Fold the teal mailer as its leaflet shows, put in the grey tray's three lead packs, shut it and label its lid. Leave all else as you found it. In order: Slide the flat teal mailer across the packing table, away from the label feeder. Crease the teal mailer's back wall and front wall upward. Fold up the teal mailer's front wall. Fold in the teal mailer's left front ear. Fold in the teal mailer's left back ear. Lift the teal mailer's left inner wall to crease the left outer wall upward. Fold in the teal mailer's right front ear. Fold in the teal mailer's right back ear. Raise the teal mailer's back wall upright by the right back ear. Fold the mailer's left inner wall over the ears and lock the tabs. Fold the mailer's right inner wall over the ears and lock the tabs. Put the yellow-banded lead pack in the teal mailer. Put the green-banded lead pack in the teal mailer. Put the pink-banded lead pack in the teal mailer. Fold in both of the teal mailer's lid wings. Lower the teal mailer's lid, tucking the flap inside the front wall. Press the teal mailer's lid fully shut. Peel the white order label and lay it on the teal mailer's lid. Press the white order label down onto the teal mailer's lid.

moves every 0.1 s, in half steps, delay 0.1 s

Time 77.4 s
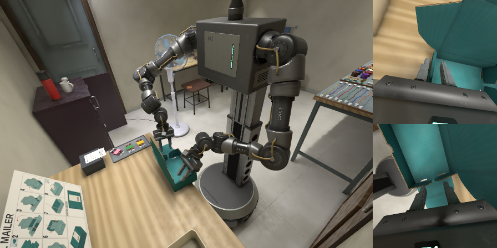C536 R453676425500597476409490461036e427589491 L475676374443576468451501587028e574629361

R505498526469526489493 L490500525504536488503
R505498526468528487500 L493500526504538488500
R506498527470528486494 L493500526504538488503e505516544
R504498528472530487500 L491500530503536486500e485516550
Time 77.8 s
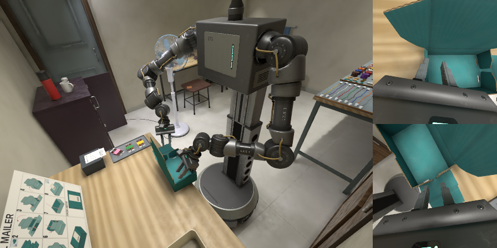C536 R454676429501590456402491480023e427594513 L473676378444581483473501596034e579632366

R504498528475532487494 L487502532504534483506
R504500528475534487500 L485506539503530479500
R506504527476534489495 L485512543504526476520
R505506530480536491500 L487536542503520472500
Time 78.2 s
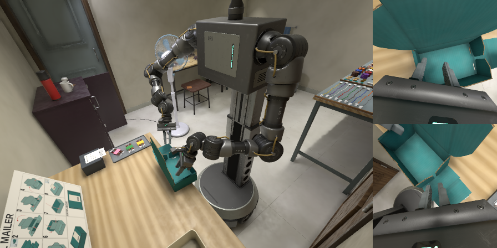C536 R455675435497582442400498503012e433598531 L471676385451587496495501600047e573635377

R507508529481538493497 L491564534502514470512
R508512531483540496500 L494576520502506477500
R511518528484540498500 L500572507501502490500
R512520530486540500500e562544534 L503558498
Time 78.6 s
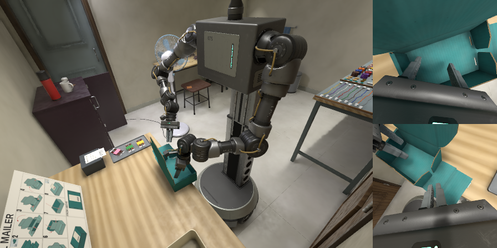C536 R456677441485575435404504528007e442604543 L469687391466594501502500600066e561635384

R512524530487542501500e567550523 L503544498
R512528533486542504500 L500530500
R512530533487542506493 L498518501
R512530533489542509500 L498512501
